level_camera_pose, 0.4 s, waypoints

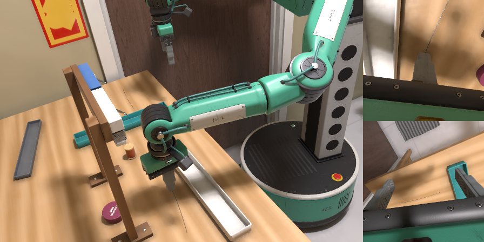R -116 527 1121, 0 100 0, 22 0 -97, 110. L -113 663 612, 0 100 1, -88 0 -48, 0. Camera 699, -8 60 80, 99 13 0
R471632530500600500522500403110 L472666403500600501412500452000

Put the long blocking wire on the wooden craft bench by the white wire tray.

L472672403499600500412500452000
